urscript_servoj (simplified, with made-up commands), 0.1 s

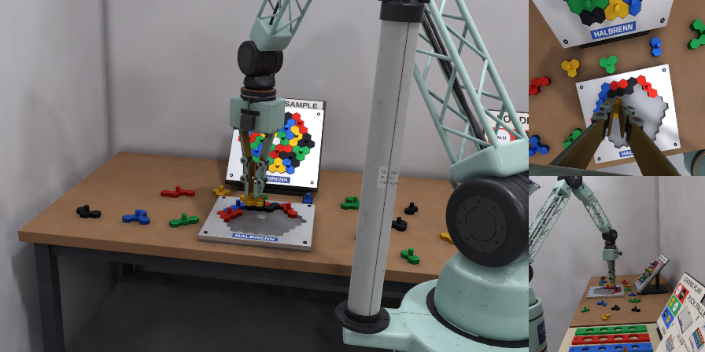R joints -42 33 113 0 33 62, 544 466 83, 0 0 -100, -34 -94 0, 11. Torso joints 93. Base. Camera -827 306 609, 94 9 -34, 12 -99 5
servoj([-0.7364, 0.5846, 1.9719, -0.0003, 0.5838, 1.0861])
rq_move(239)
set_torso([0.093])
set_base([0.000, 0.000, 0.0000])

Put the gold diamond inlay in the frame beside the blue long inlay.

servoj([-0.7380, 0.5869, 1.9675, -0.0037, 0.5889, 1.0900])
rq_move(255)
set_base([0.000, 0.000, -0.0002])
